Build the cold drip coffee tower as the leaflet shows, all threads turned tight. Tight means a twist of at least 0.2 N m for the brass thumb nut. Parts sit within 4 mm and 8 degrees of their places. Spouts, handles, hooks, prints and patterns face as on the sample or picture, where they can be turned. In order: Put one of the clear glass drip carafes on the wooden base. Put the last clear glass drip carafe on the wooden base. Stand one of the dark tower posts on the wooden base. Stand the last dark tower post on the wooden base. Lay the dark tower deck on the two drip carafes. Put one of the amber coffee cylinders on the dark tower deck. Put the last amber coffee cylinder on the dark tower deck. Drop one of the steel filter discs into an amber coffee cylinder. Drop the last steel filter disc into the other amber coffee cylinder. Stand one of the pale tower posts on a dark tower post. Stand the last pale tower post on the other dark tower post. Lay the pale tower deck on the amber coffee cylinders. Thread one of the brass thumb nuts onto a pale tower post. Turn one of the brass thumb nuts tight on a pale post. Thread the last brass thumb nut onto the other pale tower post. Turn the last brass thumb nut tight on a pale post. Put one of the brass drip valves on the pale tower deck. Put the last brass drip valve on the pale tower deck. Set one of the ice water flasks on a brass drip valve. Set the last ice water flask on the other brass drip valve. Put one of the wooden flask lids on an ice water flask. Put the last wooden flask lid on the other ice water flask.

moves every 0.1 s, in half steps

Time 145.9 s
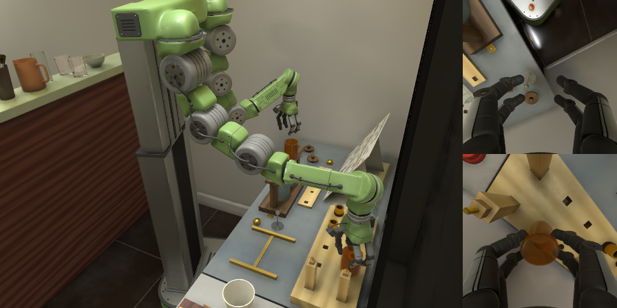C530 R580698429500600500473500596039t519473646i518527646m482529646r482470646e513628466 L565689621500600501449499586051t519534646i518466646m482466646r482533646e496651592

L572474422
L570474424
R498498500 L570472424
L568474426
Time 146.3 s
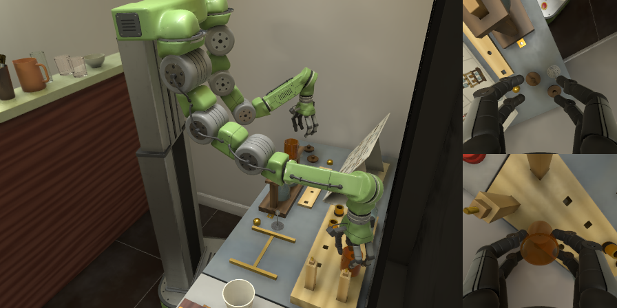C530 R580698429500600500473500596039t519473646i518527646m482529646r482470646e513628466 L580684605500600501448499586051t519534646i518466646m482466646r482533646e508649592

L560476435
L547480447
L531484465
L516490480
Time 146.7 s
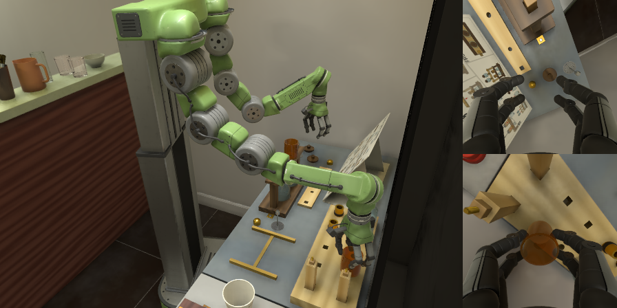C530 R580698429500600500472500596039t519473646i518527646m482529646r482470646e512628466 L590680594500600501449499586051t519534646i518466646m482466646r482533646e517646590

L506494492
hold
hold
hold
hold
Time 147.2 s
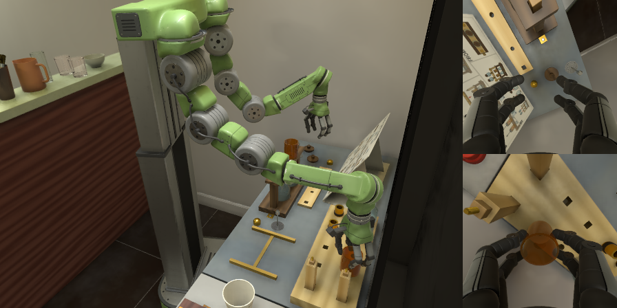C530 R580698429500600500473500596039t519473646i518527646m482529646r482470646e512628466 L590680594500600500449500586051t519534646i518466646m482466646r482533646e518645590

hold
L498498502
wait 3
R498488502e504488500 L498488502e500488500
R498472502e504472500 L498474502e500472500
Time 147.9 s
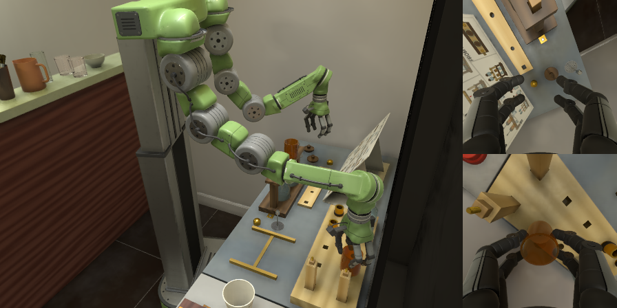C530 R580696429500600500473500596039t519473646i518527646m482529646r482470646e512627466 L591678594500600500449500586051t519534646i518466646m482466646r482533646e518644590

R498456500e504458498 L496458502e502458500
R496448500e504452498 L496448500e502452500
R498442500e504450500 L498440500e504444500
R498446502e504450500 L498444502e504446500
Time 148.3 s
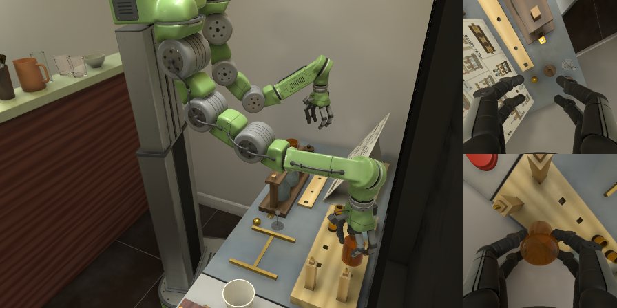C530 R580685429500600500473500596039t519473646i518527646m482529646r482470646e512617466 L590667594500600500449500586051t519534646i518466646m482466646r482533646e518634590

R498450502e504452500 L498450502e502452500
R498460502e504456498 L498462500e502462500
R498476500e504464498 L498476500e500472498
Le500488500
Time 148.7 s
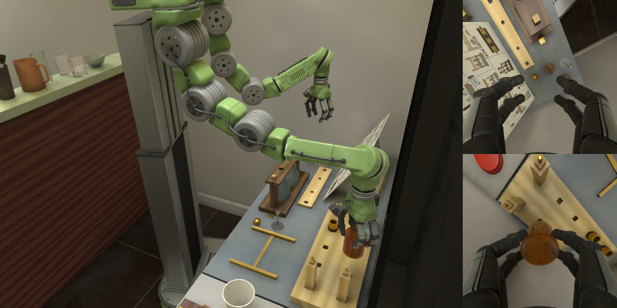C530 R580678429500600500473500596039t519473646i518527646m482529646r482470646e513608466 L590660594500600500449500586051t519534646i518466646m482466646r482533646e518625590

hold
hold
hold
hold
R489492526
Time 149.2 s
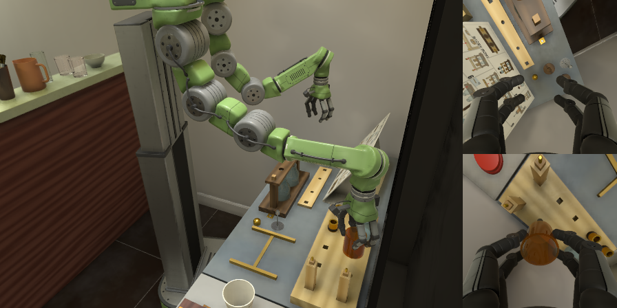C530 R580679429500600500473500596039t519473646i518527646m482529646r482470646e512608466 L590660594500600500449500586051t519534646i518466646m482466646r482533646e518625590

R479488551
R470484577
R466480593
R461478601
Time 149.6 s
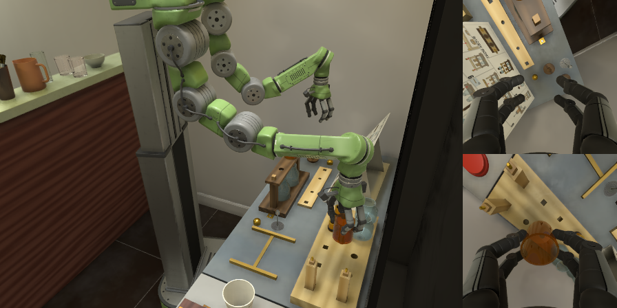C530 R575676444501600500473500596039t519473646i518527646m482529646r482470646e503613475 L590660594500600500449500586051t519534646i518466646m482466646r482533646e518625590

R461480603
R463482601
R463482601
R463480601
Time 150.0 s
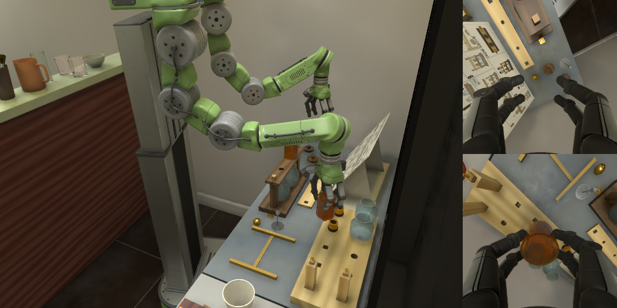C530 R567672466501600500473501596039t519473646i518527646m482529646r482470646e492616485 L590660594500600500449500586051t519534646i518466646m482466646r482533646e518625590

R461480603
R461480603
R461482601
R461482603
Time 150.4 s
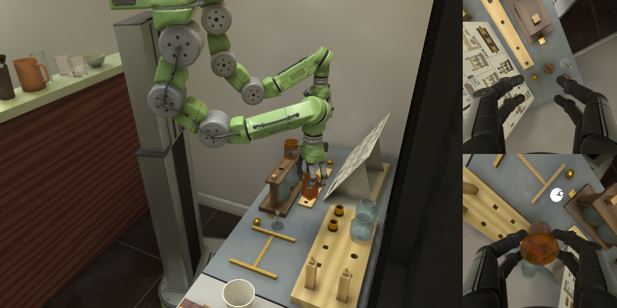C530 R559667488501600500473501596039t519473646i518527646m482529646r482470646e482617491 L590660594500600500449500586051t519534646i518466646m482466646r482533646e518625590

R463480603500498502500
R463480601
R463480603
R461482603
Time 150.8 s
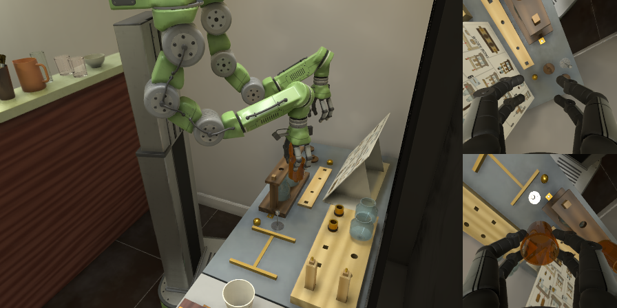C530 R551663510500600499472501596039t519473646i518527646m482529646r482470646e477617494 L590660594500600500449500586051t519534646i518466646m482466646r482533646e518625590

R461482601
R464484595
R468488585
R476500561
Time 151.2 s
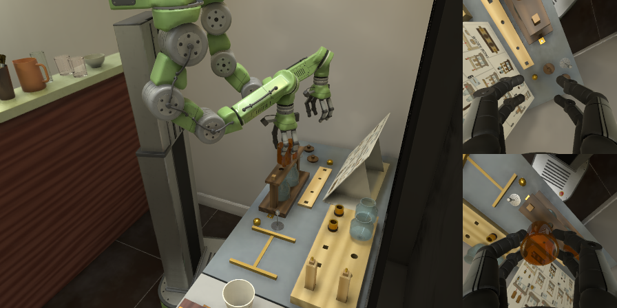C530 R543660530500600499472501596039t519473646i518527646m482529646r482470646e477617496 L590660594500600500449500586051t519534646i518466646m482466646r482533646e518625590

R487514536
R494522516
R496520504
R498510500
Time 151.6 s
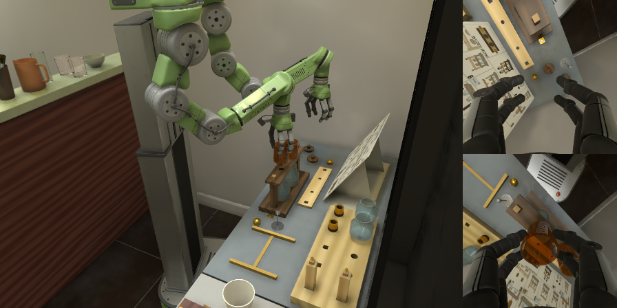C530 R542664535500600499472501596039t519473646i518527646m482529646r482470646e477619497 L590660594500600500449500586051t519534646i518466646m482466646r482533646e518625590

hold
hold
hold
R498502498
R500506498
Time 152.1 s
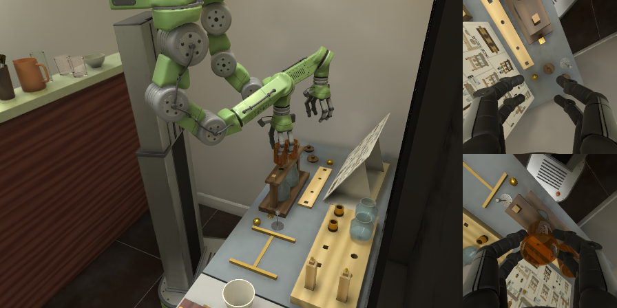C530 R542665535500600499472500596039t519473646i518527646m482529646r482470646e477619497 L590660594500600500449500586051t519534646i518466646m482466646r482533646e518625590

R500508498
R498510498
R500510498
R500510498
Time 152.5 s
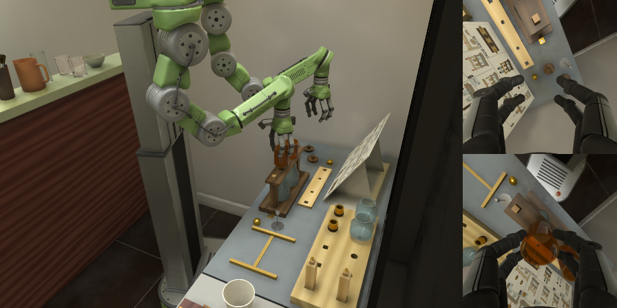C530 R542667535500600499472500596039t519473646i518527646m482529646r482470646e477620497 L590660594500600500449500586051t519534646i518466646m482466646r482533646e518625590

R498510500
R498508500
R498508498
R498508498
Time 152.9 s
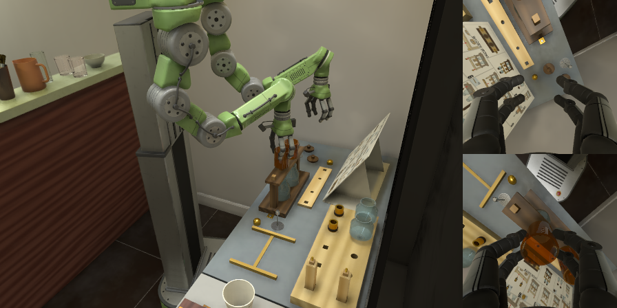C530 R542670535500600499472500596039t519473646i518527646m482529646r482470646e477621497 L590660594500600500449500586051t519534646i518466646m482466646r482533646e518625590

R498508500
R498508500
R498510498
R498510498
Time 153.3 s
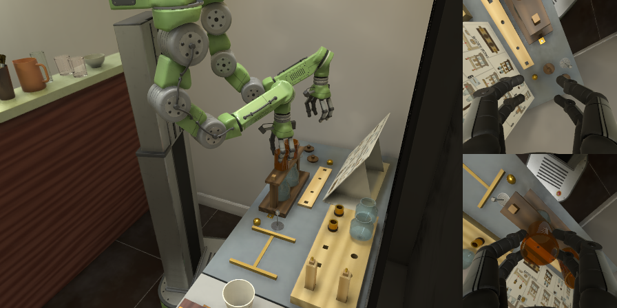C530 R542671535500600499472500596039t519473646i518527646m482529646r482470646e477622497 L590660594500600500449500586051t519534646i518466646m482466646r482533646e518625590

R498508500
R498508500
R496508500
R496508498
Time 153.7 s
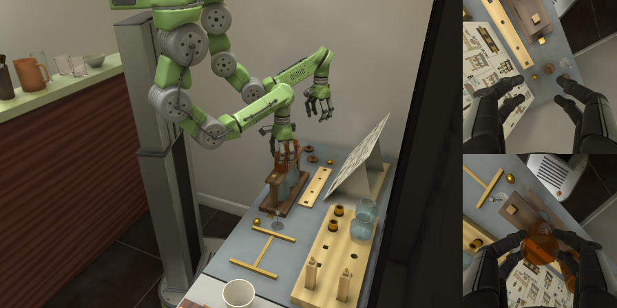C530 R542674535500600499472500596039t519473646i518527646m482529646r482470646e477623497 L590660594500600500449500586051t519534646i518466646m482466646r482533646e518625590

R498504498
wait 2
R498502498t500510497i500486496m500484496r500516496
R498500498t500502499i500497499m500496499r500504499
Rt500499500i500501500m500501500r500499500
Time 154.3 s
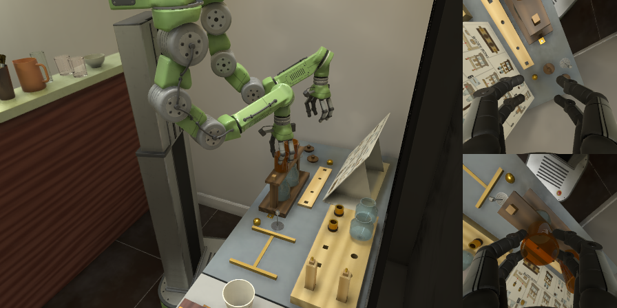C530 R542674535500600500472500596041t519472646i518529646m482531646r482469646e477623497 L590660594500600500449500586051t519534646i518466646m482466646r482533646e518625590

Rt500499500i500501500m500501500r500499500
Rt500498500i500501500m500501500r500498500
Rt500498500i500502500m500502500r500498500
Rt500492500i500508500m500506500r500493500
Rt499492500i500509500m500508500
Ri500506500m500505500r500496500
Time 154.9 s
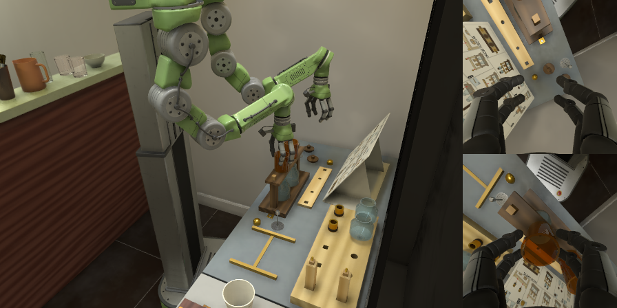C530 R542674535500600500472500596052t519466646i518534646m482535646r482465646e477623497 L590660594500600500449500586051t519534646i518466646m482466646r482533646e518625590

R498494500m500501500 L496498496500502500500t499498500i500502500m500503500r500498500
R498474500 L487500478500508500500t499496500i500505500m500505500r500495500
R496452498 L473502455500516500500t500496500
R496448492e504492502 L462502431500524500500t500496500i500505500m500505500r500495500e462500481
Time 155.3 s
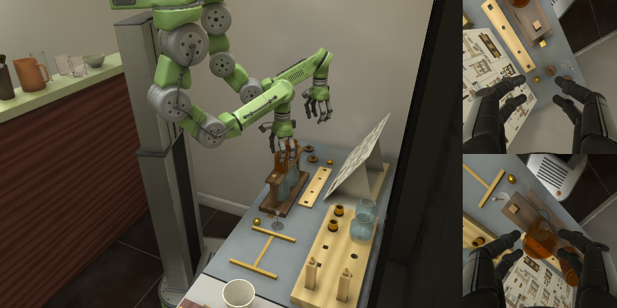C530 R543669535500600500472500596060t518462646i518538646m482538646r482462646e477621497 L588661590500600500454500589045t518530646i518470646m482470646r482530646e516626588

R499456480e504502502 L452502413500532500500t500496500i500505500m500505500r500495500e455494479
R501472452 L448504405500534500500t500496500i500505500m500505500r500495500
R504488424 L448506405500534500500t500500501i500501500m500501500r500499500
R506496404 L450506405498534500500t500495499i500507498m500507498r500493498
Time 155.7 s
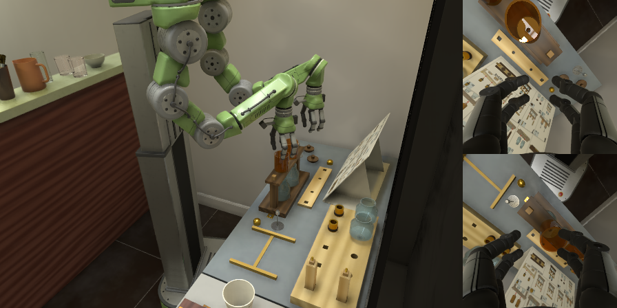C530 R543663528500600500472500596060t518462646i518538646m482538646r482462646e475621495 L579662573500600501474499597036t518526646i518475646m482475646r482525646e506626584

R507498392 L450506405498536500500t500498500i500501500m500501500r500499500
R507498390 L448506407498536500500t500495499i500506499m500506499r500494499
R507498390 L448504407498534500500t500491497i500513496m500513496r500487496
R505498390 L448506407498534502500t500501501i500498501m500498501r500502501
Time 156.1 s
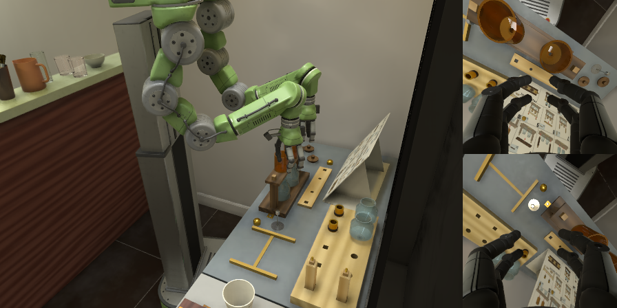C530 R545662502500600500472499596060t518462646i518538646m482538646r482462646e471620492 L567663549501600500503500600023t518521645i518482645m482481645r482518645e501627581

R507498390 L450506405498534502500
R507498390 L450506405498534502500
R507496388 L450508407498536500500t500502500
R507498388 L450514409500536500500
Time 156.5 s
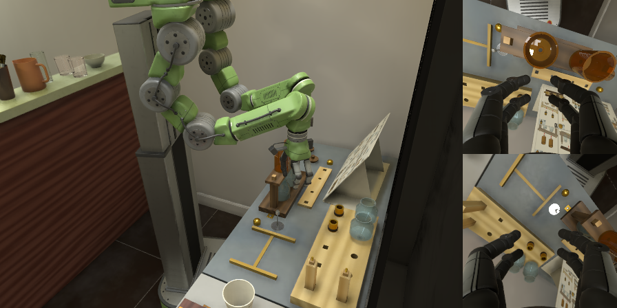C530 R546662481500600501472499596060t518462646i518538646m482538646r482462646e473618490 L557665531500600500526500597032t518524647i518477647m482477647r482523647e501627576

R507498390 L450524411498532500500
R509496390 L456544419498530502500
R509496390 L460562427498528502500
R507496390 L464572433498524500500
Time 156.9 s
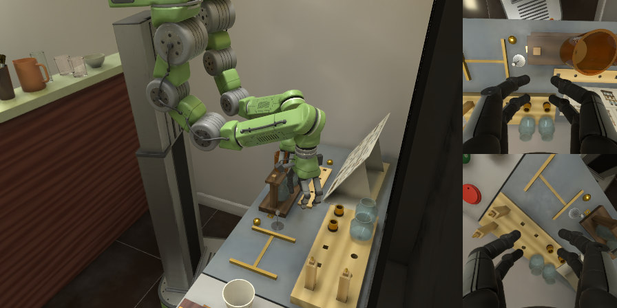C530 R548661454500600501472499596060t518462646i518538646m482538646r482462646e480617485 L546674510500600501551499586032t518524646i518476647m482476647r482524647e501629570

R507496392e535458461 L468578439498522500500e498506490
R506496406 L469580443496522500500
R504496424 L471578447496520500500
R503496448 L477566459498514500500
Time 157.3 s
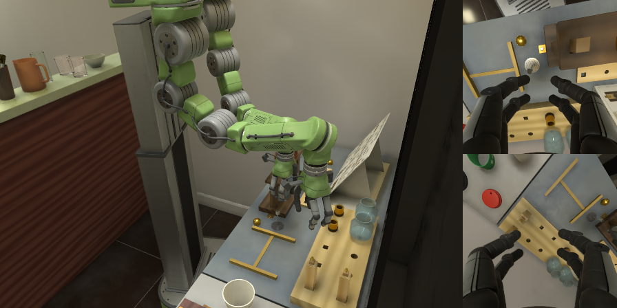C530 R549661433499600501472499596060t518462646i518538646m482538646r482462646e487611477 L539692497500600501565500576033t518524646i518476647m482476647r482524647e501629564

R503496470 L483552472498510500500
R500498488 L490534484498508500500
L494520492
L498508498
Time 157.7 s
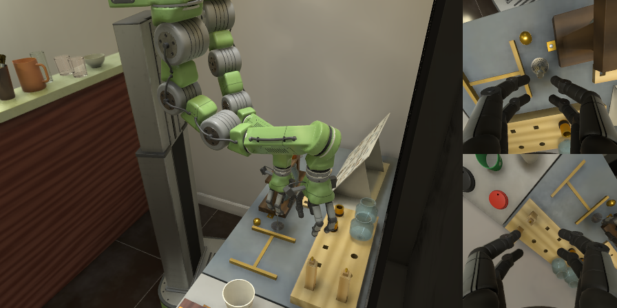C530 R550661428500600500472500596060t518462646i518538646m482538646r482462646e489610475 L537700492500600501569500572033t518524646i518476647m482476647r482524647e501627560

L498502502498500500500
hold
hold
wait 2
R500498504
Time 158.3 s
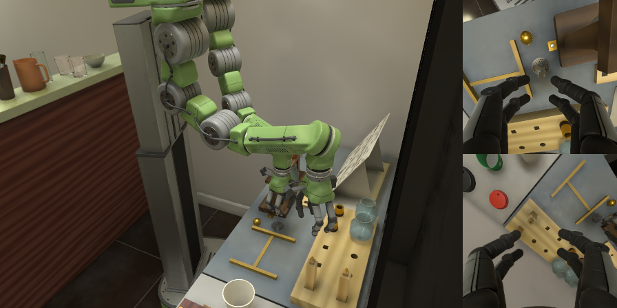C530 R550661428500600500472500596060t518462646i518538646m482538646r482462646e489610475 L537701492499600500569500572033t518524646i518476647m482476647r482524647e501628560

R500498506 L500498504
hold
hold
hold
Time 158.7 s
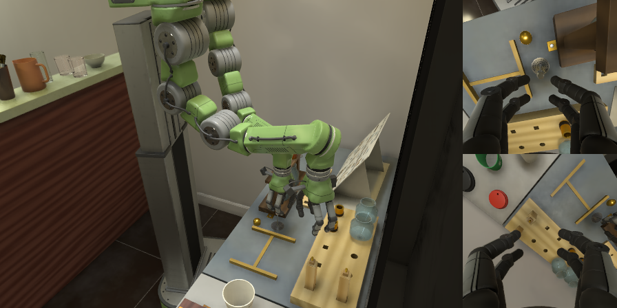C530 R550661429500600500472500596060t518462646i518538646m482538646r482462646e489610475 L537701492499600500569500572033t518524646i518476647m482476647r482524647e501628560

L500516500
L500530500
L498532502
L498526502
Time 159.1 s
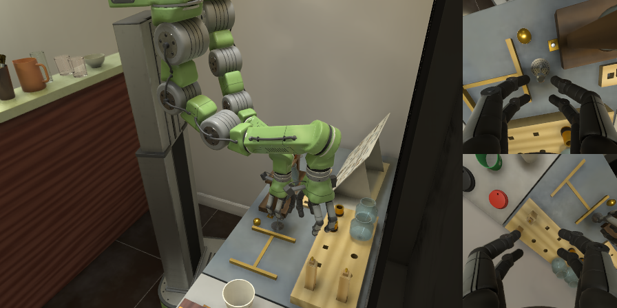C530 R550661429500600500472500596060t518462646i518538646m482538646r482462646e489610475 L537706492499600500569500572033t518524646i518476647m482476647r482524647e502627559

L498514504
hold
L500498502
hold
Lt500498500i500503500m500503500r500497500
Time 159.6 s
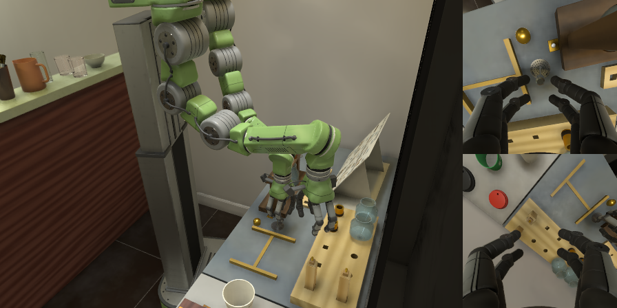C530 R550661429500600500472500596060t518462646i518538646m482538646r482462646e489610475 L537708492499600500569500572033t518524646i518476647m482476647r482524647e502627559

Lt500496500i500505500m500505500r500495500
Lt500496500i500505500m500505500r500495500
Lt500496500i500505500m500505500r500495500
Lt500496500i500505500m500505500r500495500
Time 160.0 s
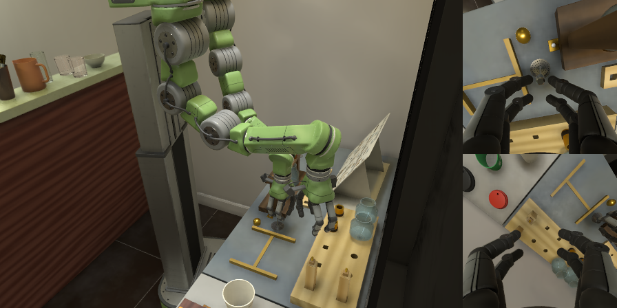C530 R550661429500600500472500596060t518462646i518538646m482538646r482462646e489610475 L537708492499600500569500572022t518519646i518482647m482482647r482518647e502627559

Lt500496500i500505500m500505500r500495500
Lt500496500i500505500m500505500r500495500
Lt500496500i500505500m500505500r500495500
Lt500496500i500505500m500505500r500495500
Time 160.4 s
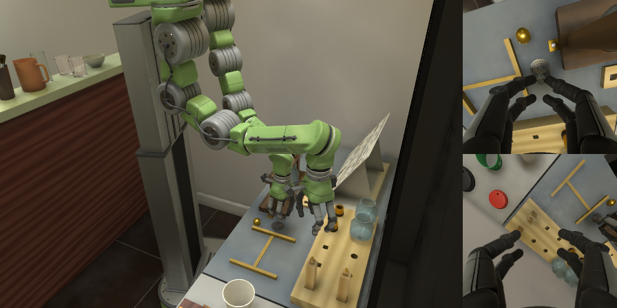C530 R550661429500600500472500596060t518462646i518538646m482538646r482462646e489610475 L537708492499600500569500572012t518515647i518487647m482487647r482512647e502627559

Lt500501500i500501500m500505500r500495500
Lt500501500m500505500r500495500
Lm500506500r500495500
Lt500498500i500503499m500502499r500498499
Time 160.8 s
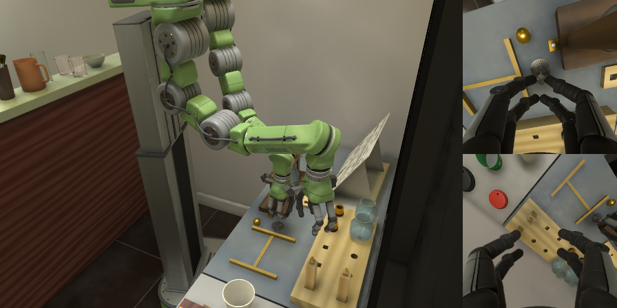C530 R550661429500600500472500596060t518462646i518538646m482538646r482462646e489610475 L537708492499600500569500572013t518516647i518487647m482493647r482507647e502627559

Lt500495498i500508497m500505497r500495497
Lt500492497i500513495m500510495r500490495
Lt500490496i500515494m500512494r500488494
Li500514494
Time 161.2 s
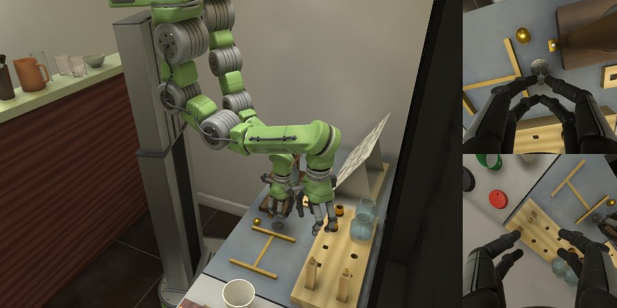C530 R550661429500600500472500596060t518462646i518538646m482538646r482462646e489610475 L537708492499600500569500572010t518515646i518489646m482494645r482506645e502627559

hold
hold
L498476502
L498448502
L500424508
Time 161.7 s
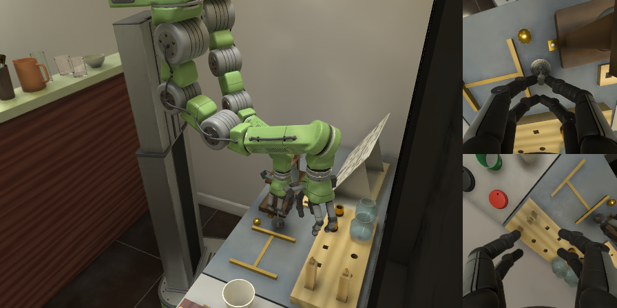C530 R550661429500600500472500596060t518462646i518538646m482538646r482462646e489610475 L537703492500600500569500572010t518515646i518489646m482494645r482506645e501628560

L502408514
L502400518
L504398518
L503398520
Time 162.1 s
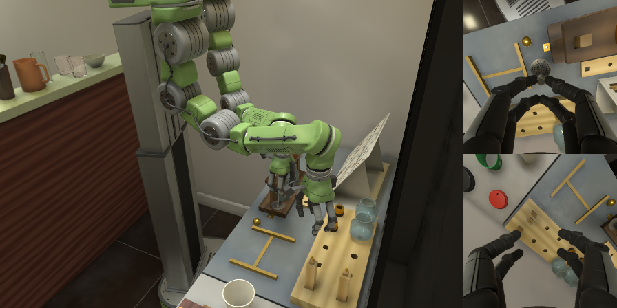C530 R550661429500600500472500596060t518462646i518538646m482538646r482462646e489610475 L538682495500600499569501572009t518515646i518489646m482494645r482506645e501628563

L503398524
L505406538
L509414552
L512424566
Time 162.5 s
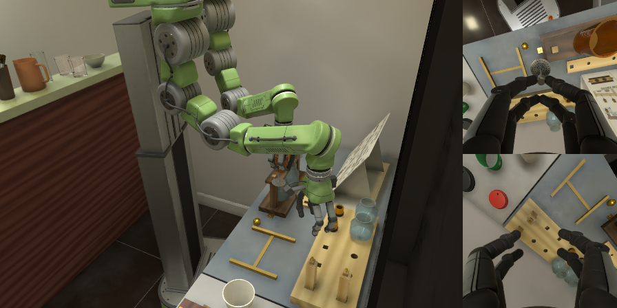C530 R550661429500600500472500596060t518462646i518538646m482538646r482462646e489610475 L539661503500600499569501572009t518515646i518489646m482494645r482506645e501625565

L516432578
L518438588
L516444588
L516458582
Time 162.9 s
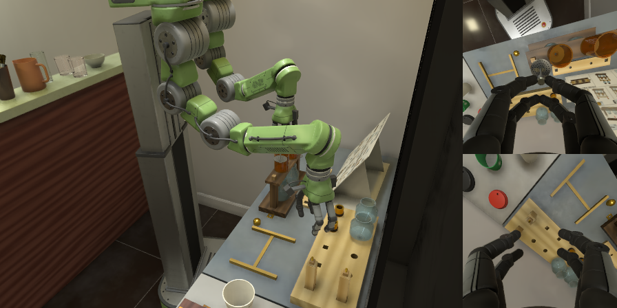C530 R550661429500600500472500596060t518462646i518538646m482538646r482462646e489610475 L543648520500600499569501572009t518515646i518489646m482494645r482506645e497613576

L514472572
Re500502500 L509492550e481474526
L505510530e488490516
L502520514e494504508
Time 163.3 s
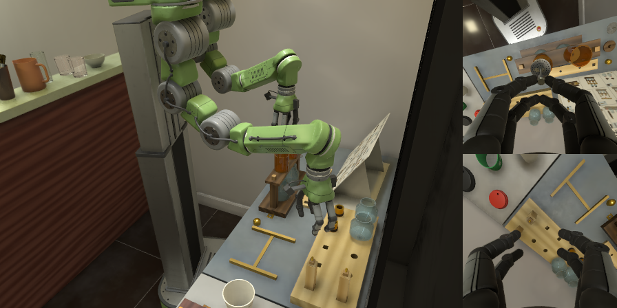C530 R550661429500600500472500596060t518462646i518538646m482538646r482462646e489610475 L545645531499600499569501572009t518515646i518489646m482494645r482506645e493609582

R498498502 L500520504e496508504
L498512502
L498504502
hold
